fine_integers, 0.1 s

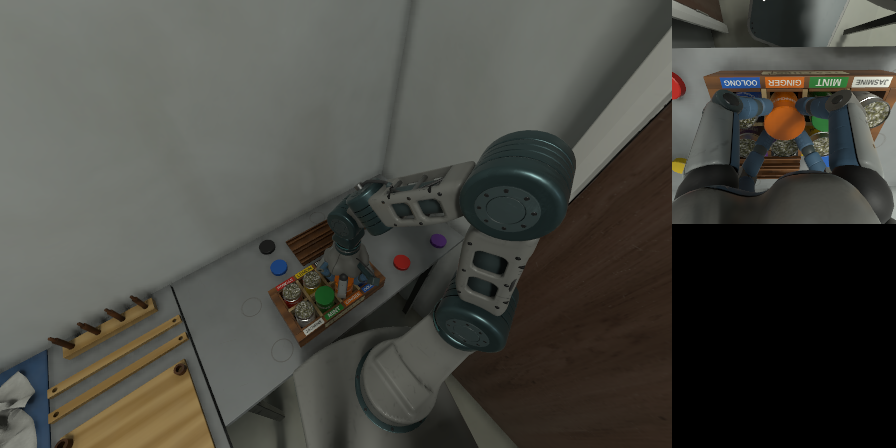R 333 10 103, 0 2 -100, 45 89 2, 48, tips 0 -32 156, 34 0 156, 0 34 156, -33 0 156. Base. Camera 13 139 756, 61 -20 -77, -31 -95 0
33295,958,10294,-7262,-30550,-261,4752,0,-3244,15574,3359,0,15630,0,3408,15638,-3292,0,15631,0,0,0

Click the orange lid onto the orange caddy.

33296,962,9939,-7259,-30551,-262,3243,0,-1055,14611,-47,0,13845,0,-114,13837,97,0,13839,8,1,2
